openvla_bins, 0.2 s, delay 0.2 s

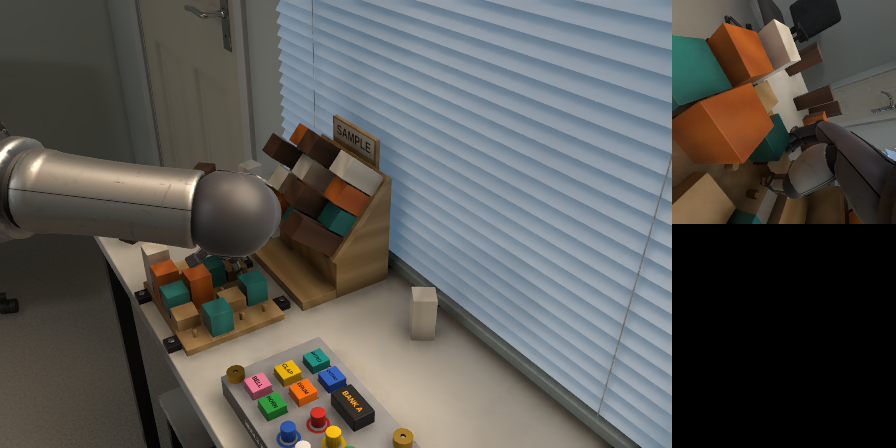R -179 72 1125, 20 76 62, -55 -43 71, 31, tips 12 16 105, 21 60 106, 6 60 106, -8 36 47. Base. Camera 1390, 0 -86 -51

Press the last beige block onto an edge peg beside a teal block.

128 116 120 128 128 128 142 128 123 127 128 133 127 128 133 127 128 127 130 128 128 128
